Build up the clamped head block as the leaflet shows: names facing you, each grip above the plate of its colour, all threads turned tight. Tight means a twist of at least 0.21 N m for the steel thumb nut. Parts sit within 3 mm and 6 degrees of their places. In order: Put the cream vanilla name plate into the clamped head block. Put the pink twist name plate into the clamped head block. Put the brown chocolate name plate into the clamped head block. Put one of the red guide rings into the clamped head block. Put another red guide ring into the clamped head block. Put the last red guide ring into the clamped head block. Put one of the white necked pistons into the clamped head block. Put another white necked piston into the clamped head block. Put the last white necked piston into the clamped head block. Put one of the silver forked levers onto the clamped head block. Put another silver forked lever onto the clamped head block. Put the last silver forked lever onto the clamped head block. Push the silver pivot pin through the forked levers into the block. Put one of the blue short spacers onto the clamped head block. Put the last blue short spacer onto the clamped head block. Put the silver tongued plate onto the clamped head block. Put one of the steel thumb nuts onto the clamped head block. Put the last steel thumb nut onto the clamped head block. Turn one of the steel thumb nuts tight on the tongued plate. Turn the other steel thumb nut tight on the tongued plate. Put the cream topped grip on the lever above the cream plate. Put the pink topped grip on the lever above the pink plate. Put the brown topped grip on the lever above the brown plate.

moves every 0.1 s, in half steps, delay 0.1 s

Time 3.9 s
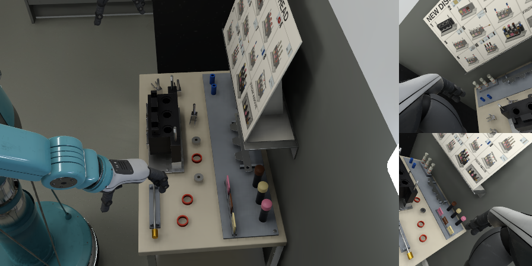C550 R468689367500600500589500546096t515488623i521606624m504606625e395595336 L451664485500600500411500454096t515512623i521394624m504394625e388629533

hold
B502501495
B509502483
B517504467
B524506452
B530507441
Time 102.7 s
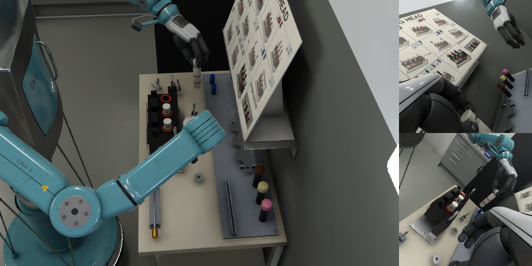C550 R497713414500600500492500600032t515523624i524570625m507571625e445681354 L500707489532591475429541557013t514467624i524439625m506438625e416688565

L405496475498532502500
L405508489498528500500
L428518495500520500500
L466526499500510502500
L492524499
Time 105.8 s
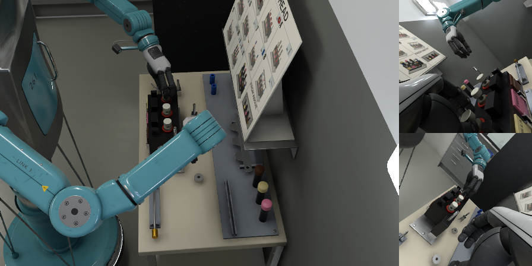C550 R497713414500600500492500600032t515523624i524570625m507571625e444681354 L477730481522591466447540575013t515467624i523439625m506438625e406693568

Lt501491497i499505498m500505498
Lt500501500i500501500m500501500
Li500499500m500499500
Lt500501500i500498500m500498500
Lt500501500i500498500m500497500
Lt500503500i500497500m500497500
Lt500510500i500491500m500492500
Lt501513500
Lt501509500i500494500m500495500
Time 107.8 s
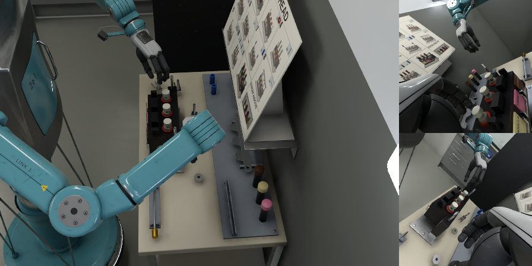C550 R497713414500600500492500600032t515523624i524570625m507571625e444681354 L470722490522595476433533567036t515479624i524428626m507428625e399689574

hold
hold
Lt500501500i500498500m500501500
Lt500508502i499490502m499510495
Lt500520502i496479502m498525477
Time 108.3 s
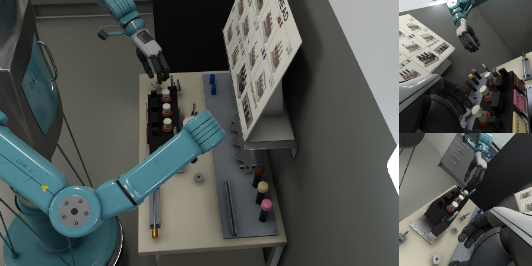C550 R497713414500600500492500600032t515523624i524570625m507571625e444681354 L470722490521595476433532567036t515479624i524427626m507428625e399689574

Lt500528500i495476500m499526462
Lt500526497i494477496m501517461
Li495487496m501506474
Lm501502489
Lm500501494
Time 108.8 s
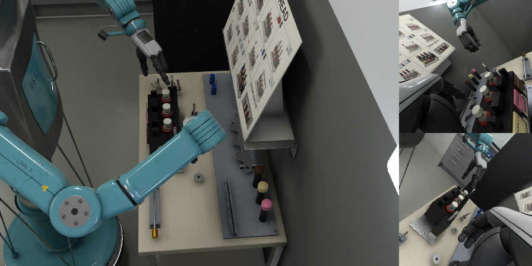C550 R497713414500600500492500600032t515523624i524570625m507571625e444681354 L470722490521595476433532567069t515510624i517397625m506456582e399689574

Lm500500495
L497504504500498500500t500495501i499510501
L494508509502492502500t500489501i499516501
L489514517505486505500t500488501i500516501
L486520524507482507500t500487500i500513500
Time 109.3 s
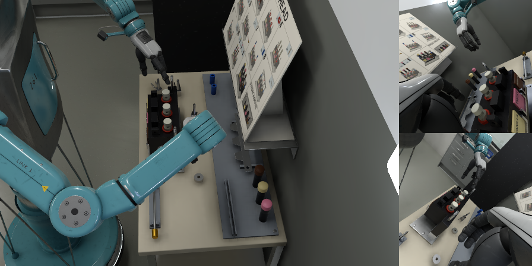C550 R497713414500600500492500600032t515523624i524570625m507571625e444681354 L470723491521595476431531565062t515507624i515404625m506457574e398689574

L483522528507478507500t500488500i500513500
L483524528507478507500t500487500i500513500
L485524528507478509500t500487500i500512500
L487524530507478509500t500488500i500512500
L491524531507476509500t500490500i500511500
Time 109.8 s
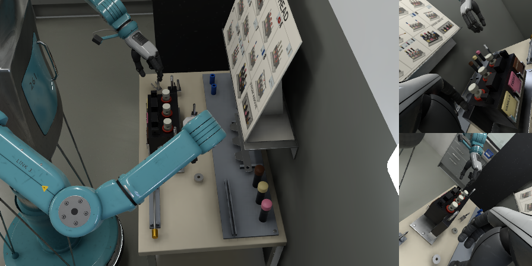C550 R497713414500600500492500600032t515523624i524570625m507571625e444681354 L466729498518597486418523552033t515488624i515424625m506457574e393691575

L495524532507476509500t500491500i500505500
L499526530506476511500t500491500i500505500
L505526531506478511500t500501500i500502500
L509524532504478511500t501495499i501510498m500500499e505502497
L511524532505478509500t500497500i500501500m500500501
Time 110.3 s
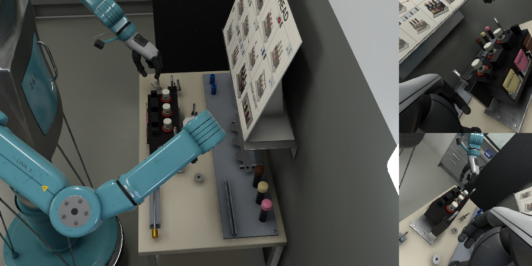C550 R497713414500600500492500600032t515523624i524570625m507571625e444681354 L464735506512599494408513536015t515475624i515434625m506457574e390693575

L513524532505478509500
L513524530504478511500t499497501m500500501
L514520528505480509500t500494499i500505499m500500499
L511516522503484507500t500498500i500499500m500500499
L506510513501490504500
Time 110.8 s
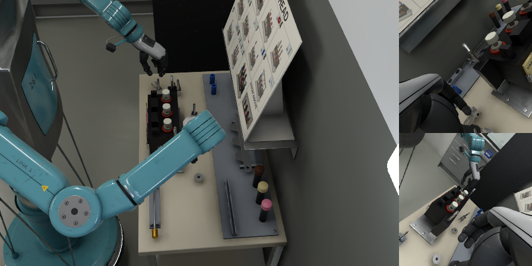C550 R497713414500600500492500600032t515523624i524570625m507571625e444681354 L468742516502600499401502515009t515471625i515437625m506457575e392694573

L503506507
L502502502500498500500
hold
hold
L500516500
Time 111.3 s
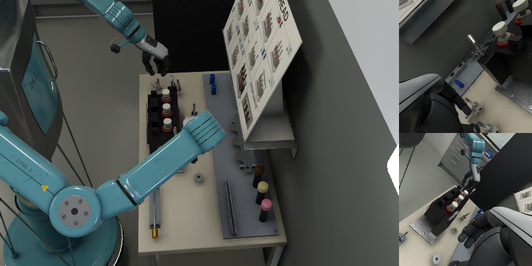C550 R497713414500600500492500600032t515523624i524570625m507571625e444681354 L468743517500600500401500510009t515470624i516436625m506457574e392695572

L500534500502502500500
L500540500
L500536498
L500532500
L500528500
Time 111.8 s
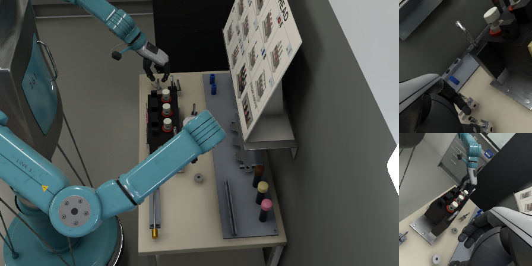C550 R497713414500600500492500600032t515523624i524570625m507571625e444681354 L469750517500600501401500511009t515470624i516436625m506457574e391698571

L502518500
hold
hold
hold
L498500500t500495500i500504500
hold
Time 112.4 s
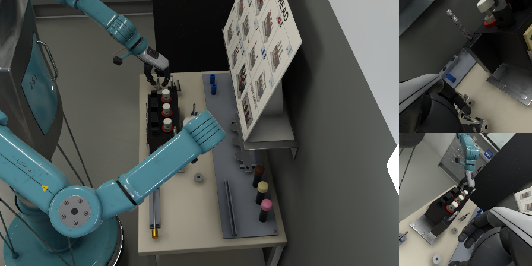C550 R497713414500600500492500600032t515523624i524570625m507571625e444681354 L469754517500600501401500511009t515470624i516436625m506457574e391699570

Lt500495500i500505500
Lt500495500i500505500
Lt500495500i500505500
Lt500495500i501505500
Lt500500499
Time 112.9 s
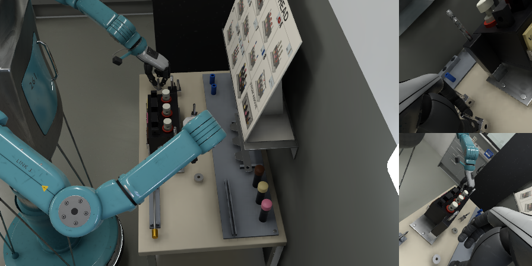C550 R497713414500600500492500600032t515523624i524570625m507571625e444681354 L468754517500600501401500511000t515463625i516442626m506457574e391699570

Lt501496498i501504498
Lt501493497i501507497m500500497
Li501506498
L500496500m500500497
L500486500m500500497
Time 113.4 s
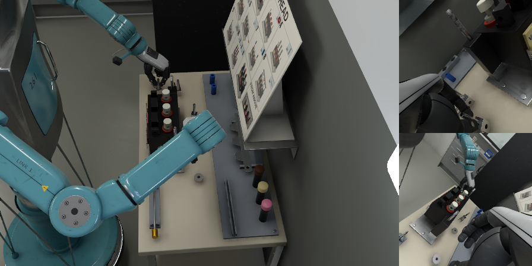C550 R497713414500600500492500600032t515523624i524570625m507571625e444681354 L468755517500600501401500511000t516463624i516444625m506457571e391699570

L500476500m500500497
L500468500m500500497
L500464500
L500462500m500500497
L500472500500500502500
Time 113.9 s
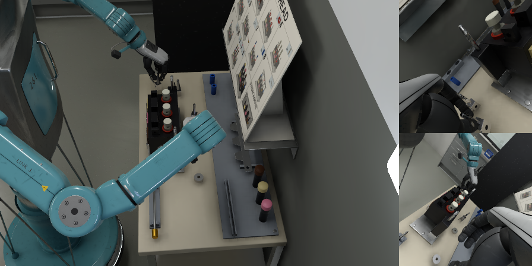C550 R497713414500600500492500600032t515523624i524570625m507571625e444681354 L468747517500600501401500511000t516463624i517444626m506456568e391697571

L500486500
Lm500499498
hold
hold
L492490485498514498500
